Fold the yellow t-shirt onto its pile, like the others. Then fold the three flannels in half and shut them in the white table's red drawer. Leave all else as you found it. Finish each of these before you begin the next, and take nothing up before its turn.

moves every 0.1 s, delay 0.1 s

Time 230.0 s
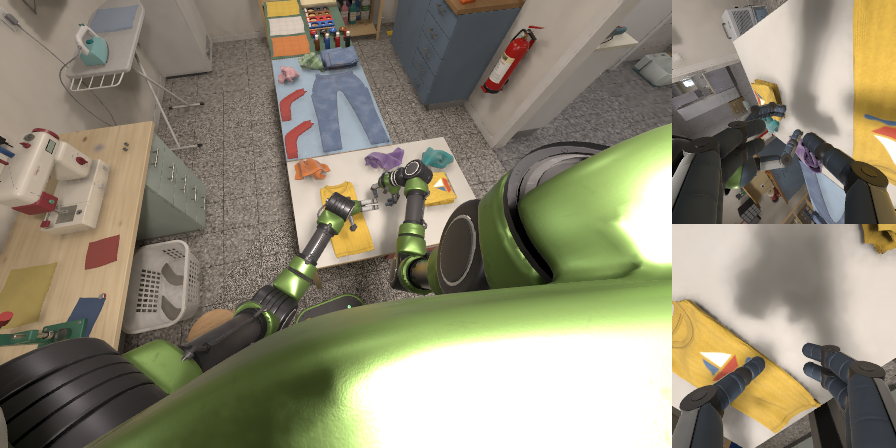C566 R549712372494600499587505451040t500471645i512528646m488528646e550654279 L531697355573557537433571523041t500530645i512472647m488472647e460649255 E480566

R490503496497509498500 L488510500507519514500
R489503496497509498500 L487510500507518514500
R489503495497509498500 L486511500506518514500
R488503496498510498500 L485511500506518515500
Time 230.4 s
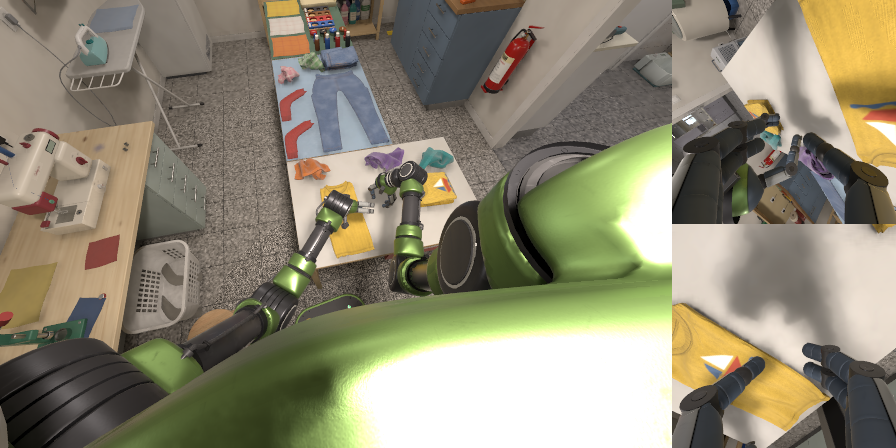C567 R546713371496600496582501443040t500471645i512528646m488528646e549654278 L528701355570566527430558542041t500530645i512472647m488472647e460649256 E480566

R488502496498510499500 L485511501506517515500
R488502496498510499500 L484511501505517515500
R487502496498510499500 L483511501505516514500
R487502496499510499500 L483510502504516514500
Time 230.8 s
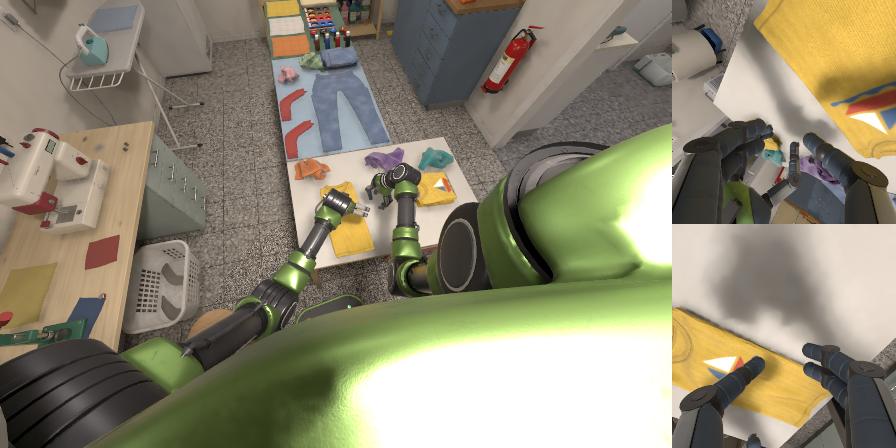C566 R543714370497600494575498434040t500471645i512528646m488528646e548655276 L523705355563576518432543559041t500530645i512472647m488472647e460648258 E480566

R486502497499510499500 L482510501504516514500
R486502497500510499500 L482509502504516514500
R486502497500510500500 L481508502504515514500
R486502497500510500500 L481508502503514513500
